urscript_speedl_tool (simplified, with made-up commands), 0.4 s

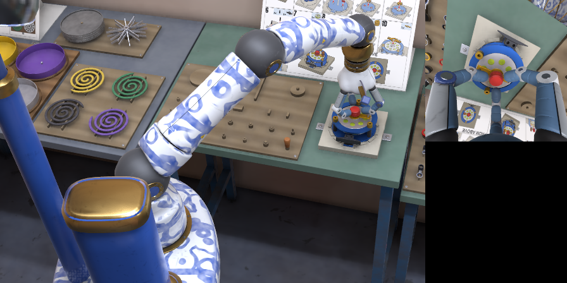R 230 1247 1295, 1 100 0, -91 1 42, 31, tips 0 -24 132, 20 12 132, -20 12 133. Base. Camera 1317, -7 71 70, 99 10 0

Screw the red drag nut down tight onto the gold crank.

speedl(in_tool([-0.001, 0.000, 0.000, 0.00, -0.01, -1.93]), a=5)
rq_move(215)
set_thumb([0.000, 0.015, 0.000])
set_index([-0.008, -0.006, 0.000])
set_middle([0.013, -0.008, -0.002])
set_base([0.000, 0.000, 0.000])
